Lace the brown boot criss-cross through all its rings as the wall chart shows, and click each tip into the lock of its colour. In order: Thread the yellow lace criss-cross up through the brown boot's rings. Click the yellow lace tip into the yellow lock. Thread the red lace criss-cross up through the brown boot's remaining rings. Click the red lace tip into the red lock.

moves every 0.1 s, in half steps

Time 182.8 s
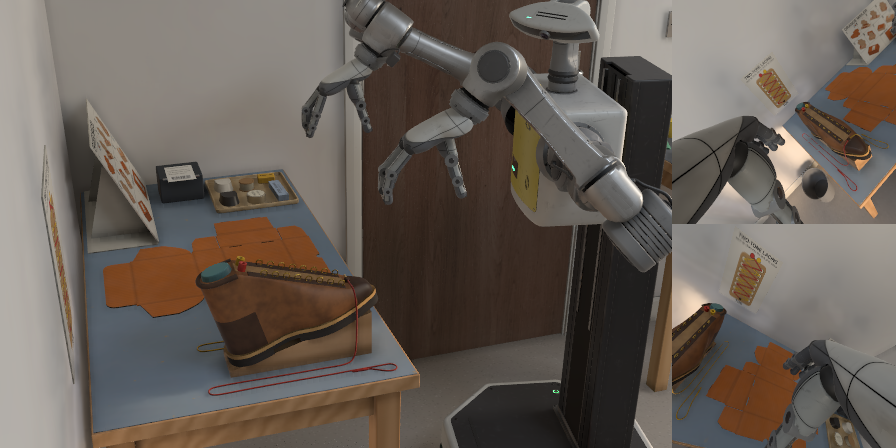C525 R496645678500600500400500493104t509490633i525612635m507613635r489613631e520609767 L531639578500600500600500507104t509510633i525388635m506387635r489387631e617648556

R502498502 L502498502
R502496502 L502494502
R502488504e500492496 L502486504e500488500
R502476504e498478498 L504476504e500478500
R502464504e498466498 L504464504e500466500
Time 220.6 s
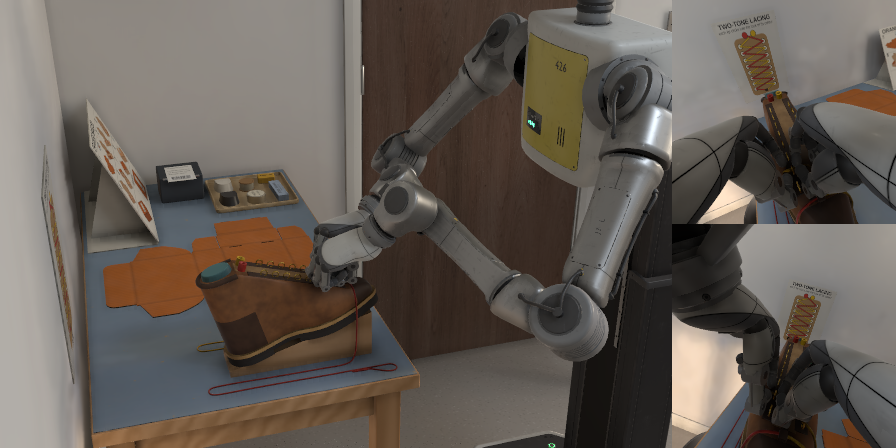C525 R490696610476587457408465480000t518543623i520556624m507549569r489546561e532679723 L492696604486593533596504528004t517464622i519435624m507453580r489457571e585677536

L502502502
hold
Rt501506497i500497499
Rt501506497r500500501 Lt500498500i500502500
Rt501506497 Lt500496500i500504500
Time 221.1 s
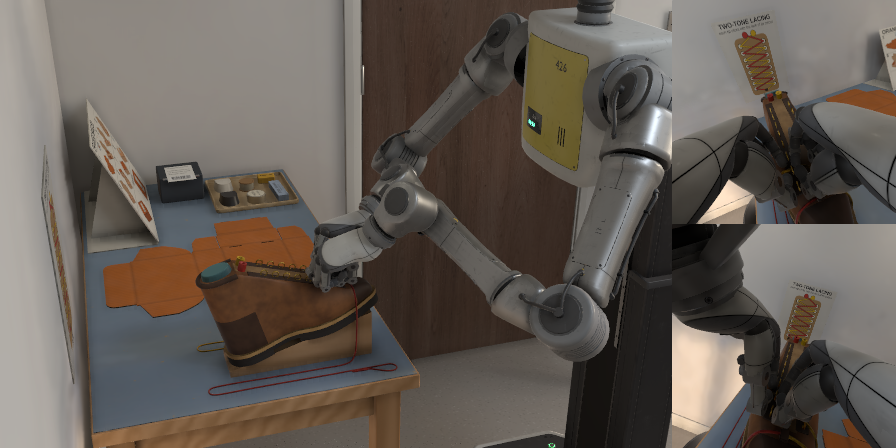C525 R491696609476587457408465480000t518543623i519556624m507549569r489546562e532679723 L492697604486593534596504528002t517463622i519437623m507453580r489457571e585677536

Rt501506497m500499501 Li500504500
Lt501496500i501504500
Lt501496500i501504500
Lt500496500i500504500
Lt500496500i499499500
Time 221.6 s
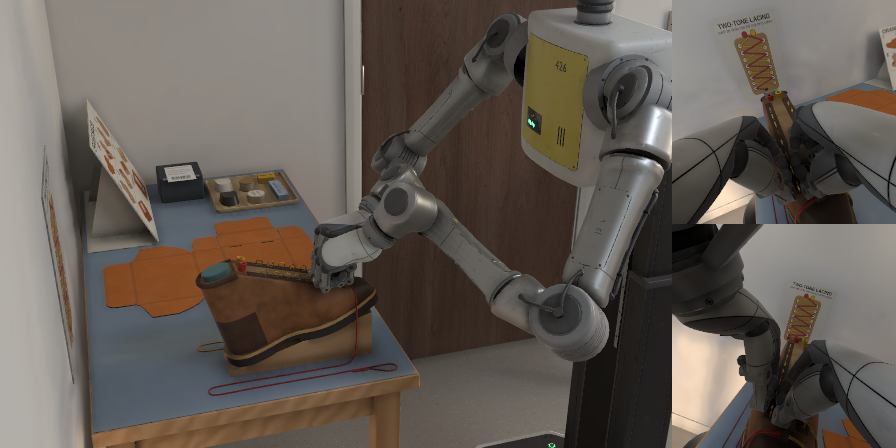C525 R491696609476587457408465480000t518543623i519556624m507548570r489546562e532679723 L492697604486593534596504528000t518457622i519442624m507453580r489457571e585677536

Lt500499499i500501499
Lt500496498i501504498m500500498r500499498
Lt500497498m500500496r500500497
Lt500497499i501504498r500500497
Lt500496499i501505498m500500497r500500497
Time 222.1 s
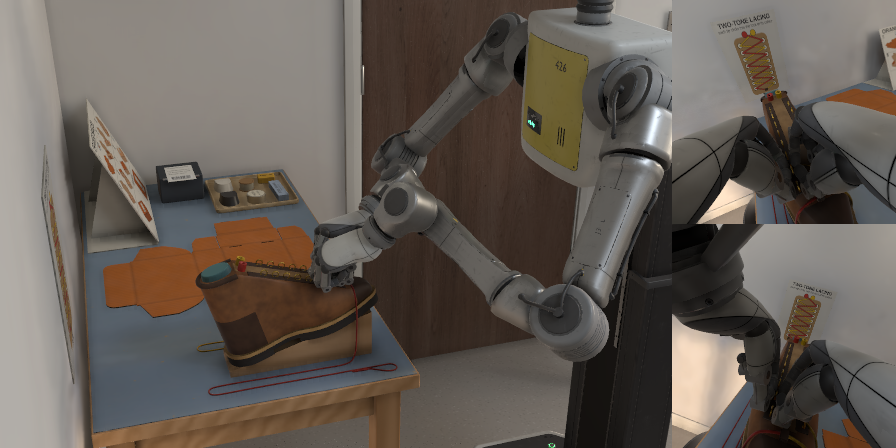C525 R491696609476587457408465480000t518543623i519556624m507548570r489546562e532679723 L492697604487593534596504528000t519456622i520442623m507453576r489456568e585677536

Lt500497499i500504499m500500497r500500497
Lt500497499i500503499m500500497r500500497
Lt500497499m500500497r500499497
Rt500504498i500498499 Lt500497499m500500497
Rt500501500i500499500
Rt500499500i500501500
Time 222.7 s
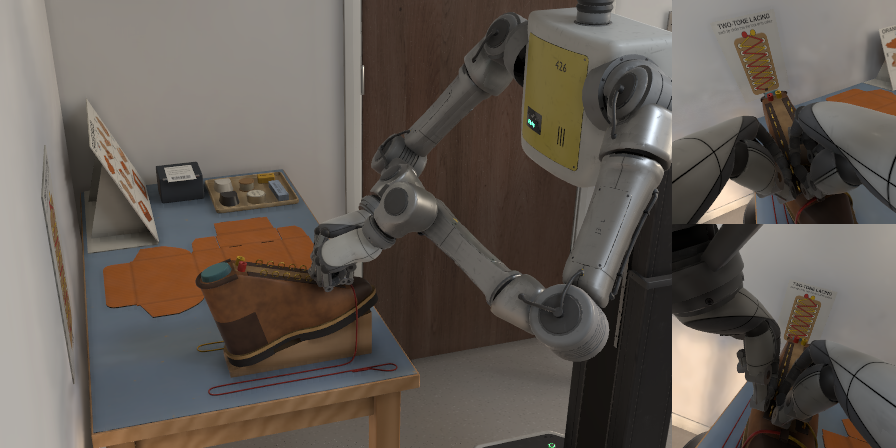C525 R491696609476587457408465480000t518542623i519557624m507548570r489546562e532679723 L492697604487593534596504528000t518457622i520443623m507453571r489455564e585677536

hold
Rt500499500i500502500 Lt500496498i501504498m500499499r500499499
Rt499497500i499505500m500500502r500499503
Rt499494500i499507500r500499506
Ri499506500m499499507r500499506
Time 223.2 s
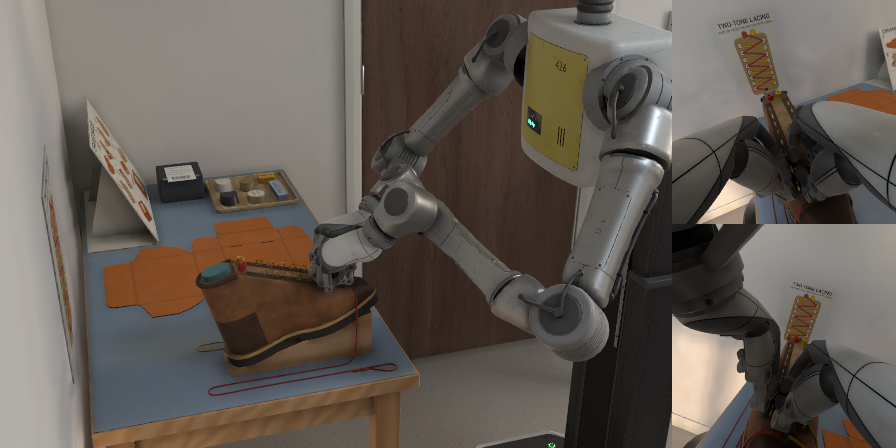C525 R491696609476587457408465480000t518539623i519562624m507548572r489545565e532679723 L492697604487593534596504528000t519457622i520443623m507452570r489454563e585677536

Rr500499505
Rt500499499m500500505r500499503
hold
Rm500500502r500500501
R502494504m500500502 L502496500498500500500
R506478514 L504496498492498500500
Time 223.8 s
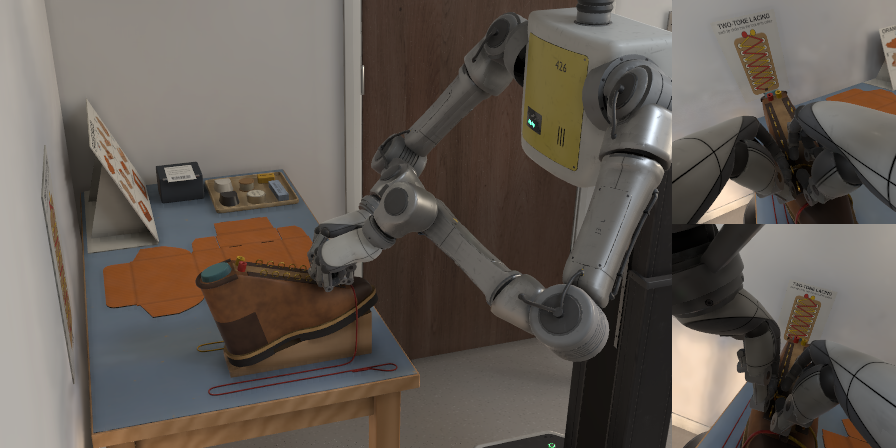C525 R491696609476587457408465480004t517536622i518566624m507546579r489544571e532679723 L492697604487593533596504528000t518457622i520443623m507452570r489454563e585677536

R511466532500498494500 L506494494490498500500
R510462558500494484500e484466558 L508496486
R506464578501492476500e480450581 L511496478
R504468582501490474500e482442588 L513494470498500500500
R504474574501492476500e488442580 L517488462e517482466
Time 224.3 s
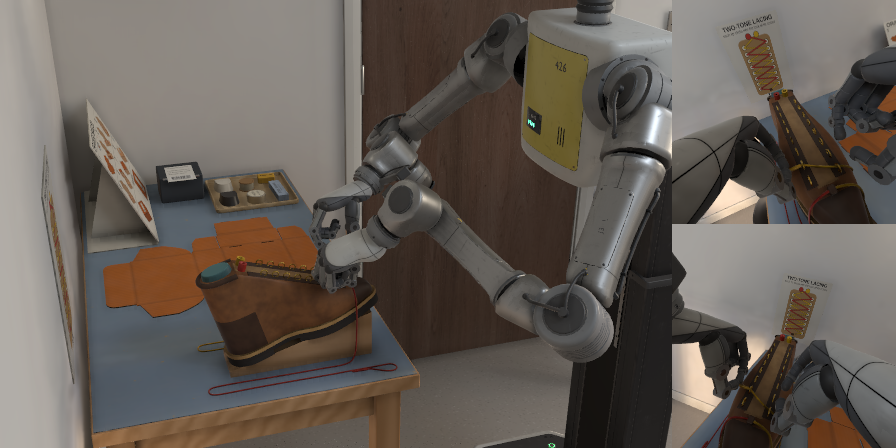C525 R493688624491589456405479476004t517536622i518565624m507547580r489544571e529671739 L494696599486595529596505529000t518457622i520443623m507452570r489454563e587676533

R503480554502494482500 L519480451
R503486532502496488500 L522468441
R502494514 L526454431498500498500
L528440421496500496500
R502498500 L530434417494500496500t500495498i501505498e524436435
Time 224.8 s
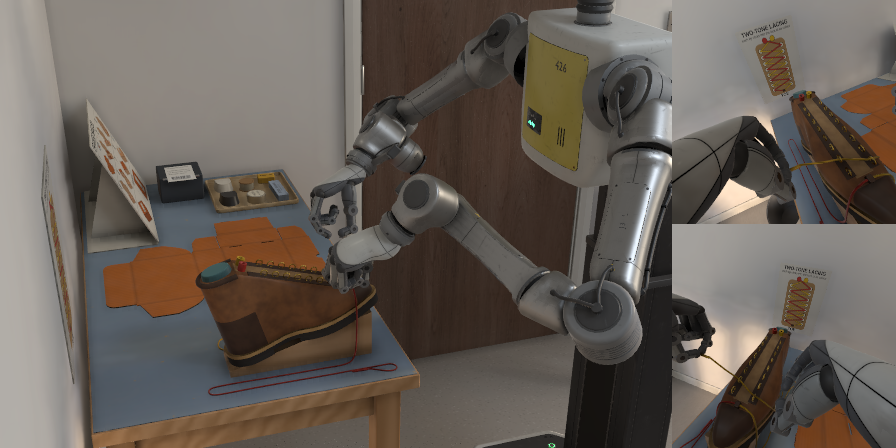C525 R494685632501590456405488473004t517536622i518565624m507547580r489544571e529664748 L500686583487595527596505529000t518457622i520443623m507452570r489454563e594667520

L530432417494500496500t500494498m500500499r500500499e530430435
L530432415494500496500t500493498i501507497r500499498e534426437
L530432415t500492497i501507496m500500498e541426443
L530432415496498496500t500493497e541422447
L530430417494498496500t500494497i501506497r500500499
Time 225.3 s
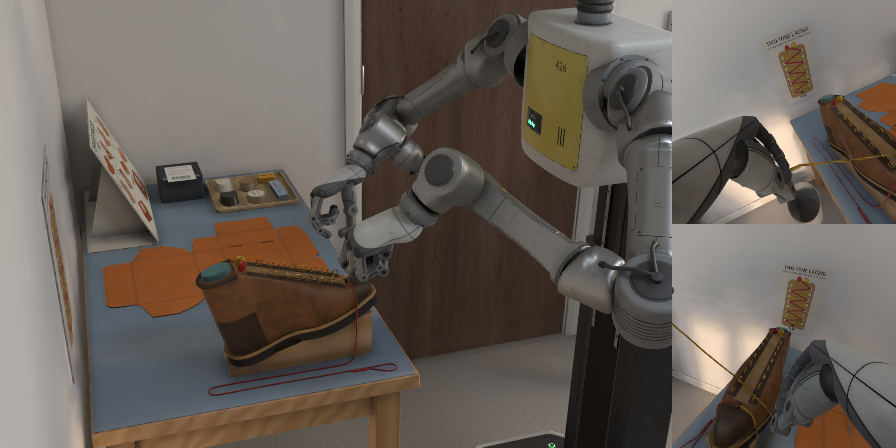C525 R494685632501590456405488473004t517536622i518565624m507547580r489544571e528664748 L507669560489597523596504529000t519456622i520443624m507452568r489453561e605648504

L530432417494500496500t500493497i501507496
L530432417494500498500t500494498i500506497m500499500
L530432417496500498500t500495498i500505498
L530432417496500496500t500494497i501506497
L530432417494500496500t500495498i501505498
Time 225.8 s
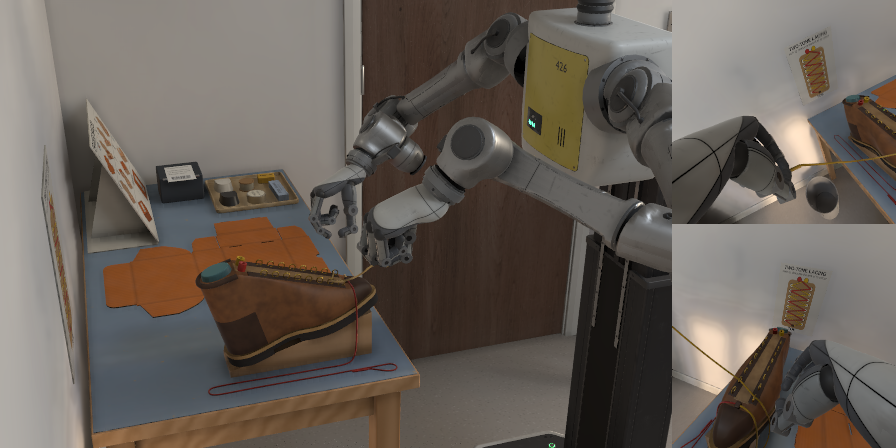C525 R494685632501590456405488473004t517536622i518565624m507547580r489544571e528664748 L514653540491598519596503529000t518456622i519443624m507451568r489454560e620626494

L530430417t500494497i501505497
L530432417496498498500t500493497i501506496
L530432417494498496500t500492497i501507496
L530432417494500496500t500491496i501508495
L530432419494500496500t500490496i502509495
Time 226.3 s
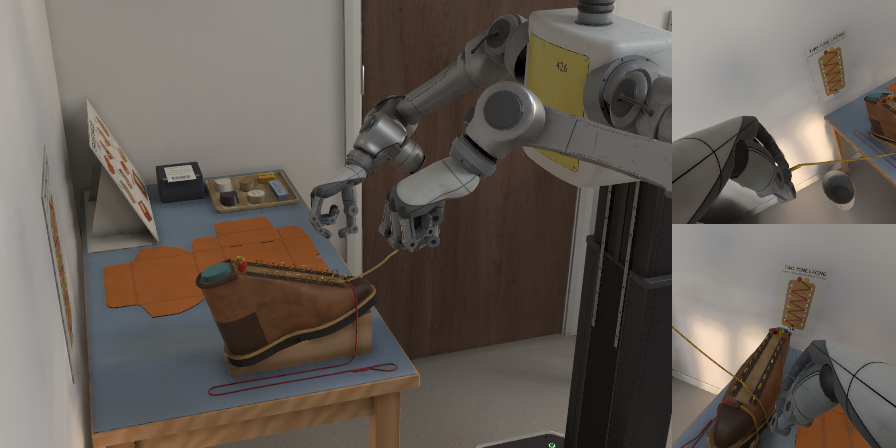C525 R494685632501590456405488473004t517536622i518565624m507547580r489544571e528664748 L522634515494599514596502529000t519456622i519443623m507451568r489454560e634605493

L532432417t500491496
L532432417494498498500t500491496
L532432419494498496500t500491496
L530432419494500496500t500491496
L530432419494500496500t500491496
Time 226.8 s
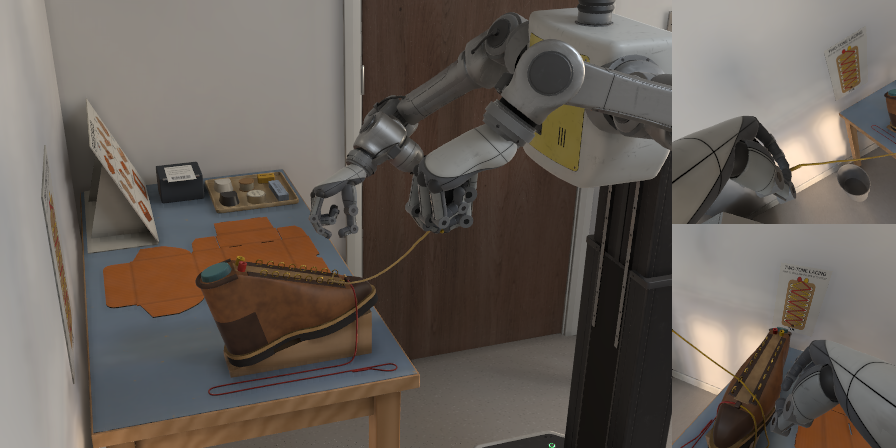C525 R494685632501590456405488473004t517536622i518565624m507547580r489544571e528664748 L529617492496599510595501530000t519456622i520443623m507451568r489454560e641592495

L532434419494498496500t500491496
L532432419494498496500t500491496
L532430419494500496500t500491496
L532430419492500496500t500491496
L532434423t500491496
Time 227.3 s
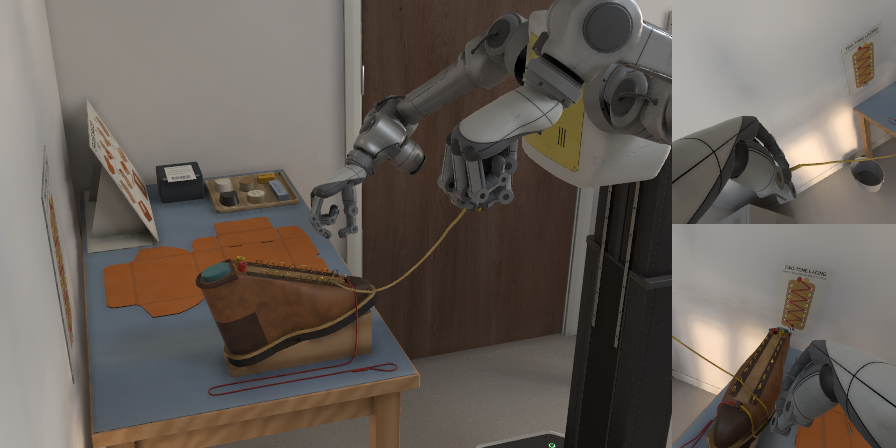C525 R494685632501590456405488473004t517536622i518565624m507547580r489544571e528664748 L537599469498600506595500530000t519456622i520443623m507451568r489454560e639584496

L528442429494498498500t500491496
L522454441t500491496
L515466462496500498500t500491496
L509478480496500498500t500491496
L506488494t500491496
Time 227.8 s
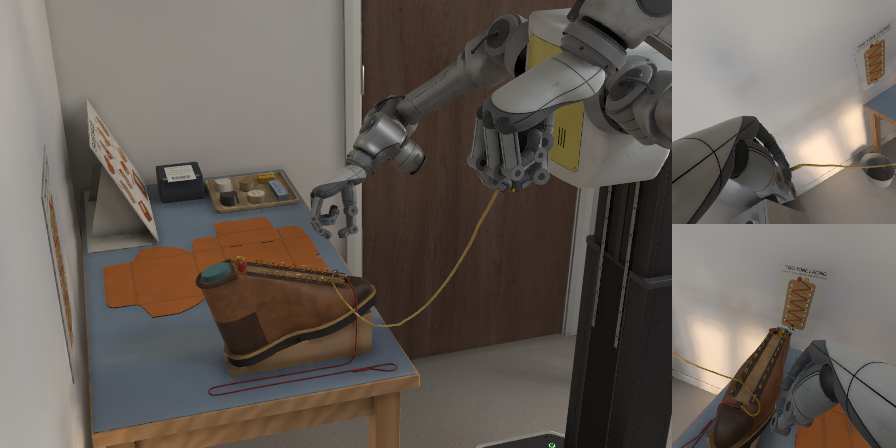C525 R494685632501590456405488473004t517536622i518565624m507547580r489544571e528664748 L541588455499600503595500530000t519456622i520443623m507451568r489454560e631585494

Lt500493497i501506497
Lt500496498i500504498
Lt500496498m500501501r500500501
Lt499496498
Lt500496498m500501502r500501502
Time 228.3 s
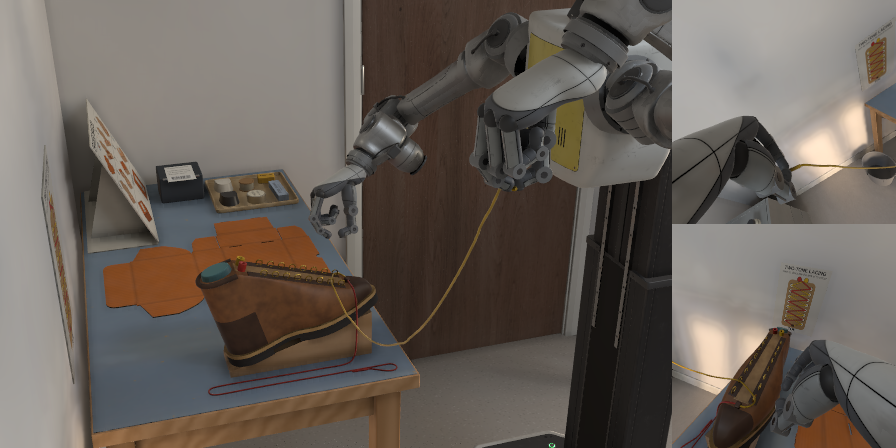C525 R494685632501590456405488473004t517536622i518565624m507547580r489544571e528664748 L542588455500600502595500530000t518457622i519443623m507452569r489454561e631585494

R500498504 L502498508
hold
hold
Lt500495498
Lt500495498
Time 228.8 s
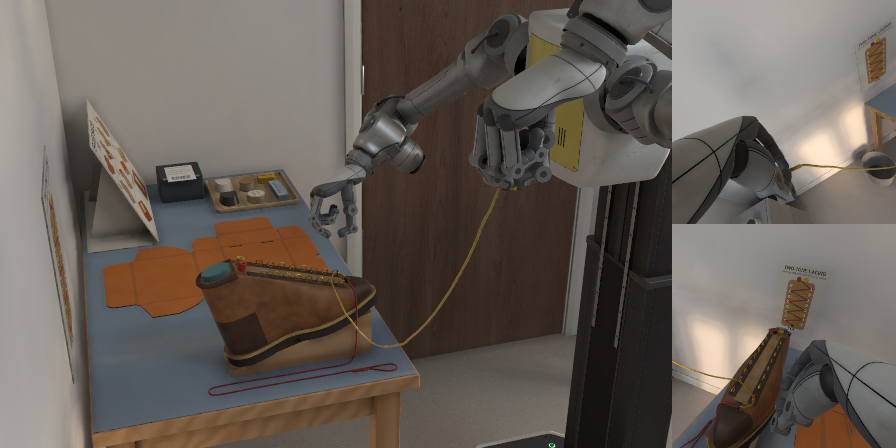C525 R494685632501590456405488473004t517536622i518565624m507547580r489544571e528663748 L542588455499600502595500530000t518457622i520443623m507452570r489454562e631585495

Lt500496498
R502498494500500504500 L500504514t500496498
R501498478498500508500 L495514528t500496498
R501498456498500514500 L487528546502500498500t500495499
R500496438498500518500 L480540563504500498500t500495499
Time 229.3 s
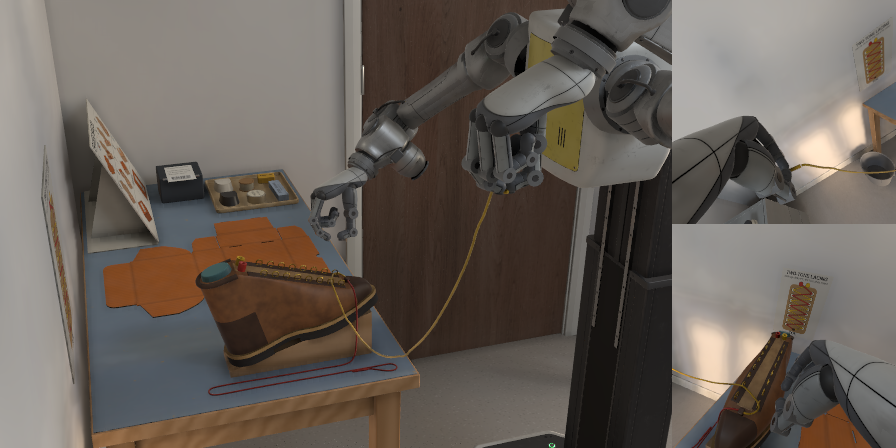C525 R493685627496590456405483473004t517536622i518565624m507547580r489544571e528667743 L540591460500600503595499530000t518457622i520443623m507452570r489454562e634585495

R500496424499502522500e488534416 L476552575506500500500t500494498
R500496414497502526500e490532408 L474558585508500500500t500494497i501506497m499499499r500499499
R500496416497502526500e494528412 L472558589508500500500t500493497
R500496428499502522500 L472558589508500500500t500492497i502508496m500499498
R501498446498502516500 L470558589506500500500t500491496r500500499
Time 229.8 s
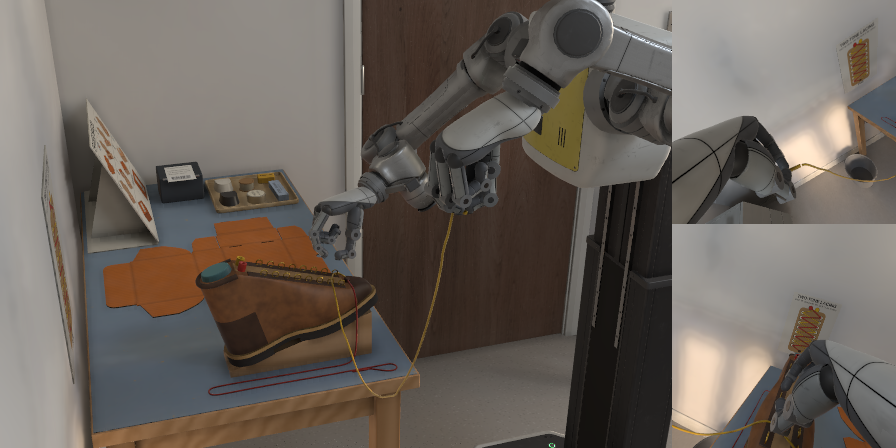C525 R492684606477587455411463474004t517536622i518565624m507547580r489544571e526674721 L532607481502600508595496531000t519456622i520443624m507451569r489454561e638585495

R501498464498500512500 L470558589506500500500t500491496i502509495
R501498480498500508500 L470558589508500500500t500491496
L470560589508500500500t500491496
L470558589506500500500t500491496
L470558587506500500500t500491496
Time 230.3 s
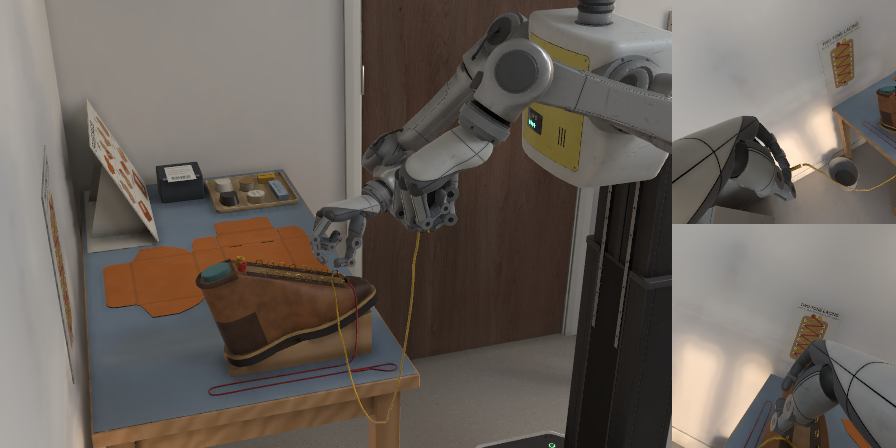C525 R491684600472585455413458475004t517536622i518565624m507547580r489544571e526676715 L525621501503599513595493531000t519456622i521443624m507451568r489454561e632595493

L470558587508500500500t500491496
R502498502 L472560587508500500500t500491496
L472560587506500498500t500491496
L470558587506500498500t500491496
L470558587506500500500t500491496
